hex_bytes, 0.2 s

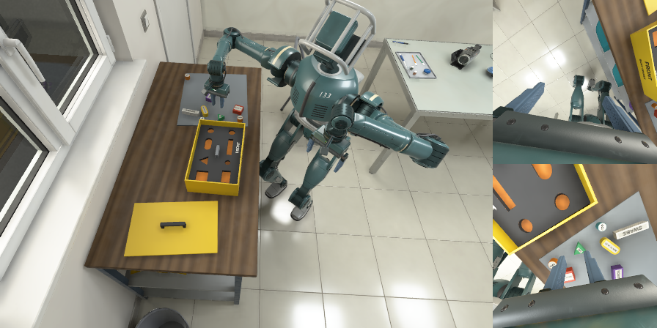R -102 954 1028, 0 100 0, -93 0 36, 34. L 306 784 582, 0 100 0, -71 0 71, 110. Base. Camera 1107, 3 82 57, 100 -4 0

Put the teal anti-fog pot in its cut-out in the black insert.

85292A8CA7FF8007CFB1D8008008008008008000007FD7FD7FF
